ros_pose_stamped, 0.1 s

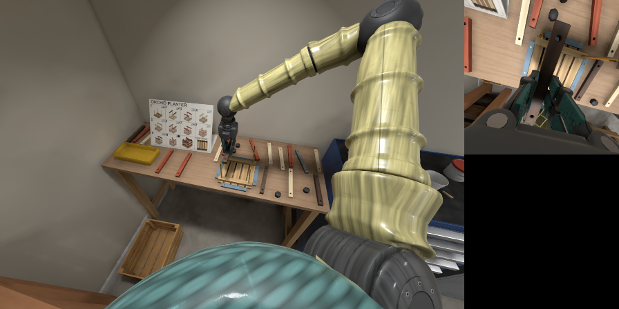R 672 -299 198, 0 0 -100, -65 -76 0, 21. Base. Head -27 46. Camera 122 -37 781, 62 -32 -72, -45 -89 0
pose: {position: {x: 0.6719, y: -0.2988, z: 0.1975}, orientation: {x: 0.939, y: -0.344, z: 0.000, w: 0.001}}
gripper: {position: 0.0212}
base: {forward: 0.0000, left: 0.0000, turn_left: 0.000}
head: {pan: -0.472, tilt: 0.803}

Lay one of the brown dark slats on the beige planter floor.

pose: {position: {x: 0.6732, y: -0.2965, z: 0.1974}, orientation: {x: 0.939, y: -0.344, z: 0.000, w: 0.001}}
gripper: {position: 0.0004}
base: {forward: 0.0003, left: 0.0000, turn_left: 0.000}
